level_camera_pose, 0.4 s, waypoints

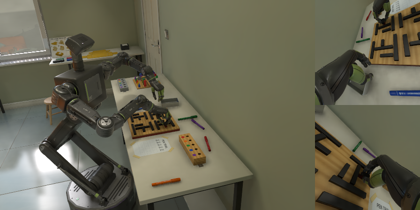R -4 783 1422, 24 97 -8, 95 -22 24, 10, tips 15 33 124, 24 57 125, 6 58 125, -10 42 56, -22 42 51. L -52 747 1719, 0 100 0, -72 0 69, 27, tips 14 -26 124, 24 -68 126, 7 -68 125, -10 -40 66, -21 -39 59. Base. Camera 832, -3 42 91, 100 7 0
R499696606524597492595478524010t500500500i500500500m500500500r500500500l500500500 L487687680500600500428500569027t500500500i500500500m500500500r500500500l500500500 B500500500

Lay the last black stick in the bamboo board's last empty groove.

R499698606525597492595478524000t502517494i498491497m500492496l501500501 Li499500500m500501500
